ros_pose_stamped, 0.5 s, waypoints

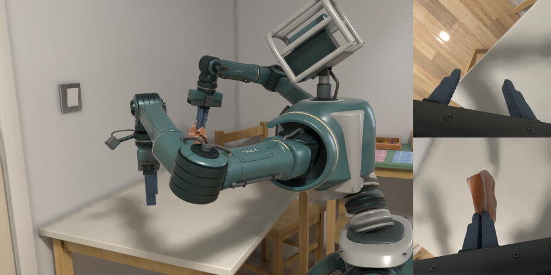R 466 -121 1021, 21 2 -98, -61 -78 -14, 3. L 359 346 933, 0 1 -100, 50 -86 -1, 70. Base. Camera -169 1098 1237, 44 -88 -19, -90 -44 -4
right_pose: {position: {x: 0.4661, y: -0.1213, z: 1.0208}, orientation: {x: -0.938, y: 0.329, z: -0.094, w: 0.043}}
right_gripper: {position: 0.0034}
left_pose: {position: {x: 0.3590, y: 0.3458, z: 0.9328}, orientation: {x: -0.966, y: -0.260, z: 0.000, w: 0.005}}
left_gripper: {position: 0.0695}
base: {forward: 0.0000, left: 0.0000, turn_left: 0.000}

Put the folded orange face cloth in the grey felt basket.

right_pose: {position: {x: 0.5275, y: -0.2020, z: 1.0252}, orientation: {x: -0.897, y: 0.421, z: -0.125, w: 0.057}}
right_gripper: {position: 0.0000}
left_pose: {position: {x: 0.3591, y: 0.3458, z: 0.9328}, orientation: {x: -0.966, y: -0.260, z: 0.000, w: 0.005}}
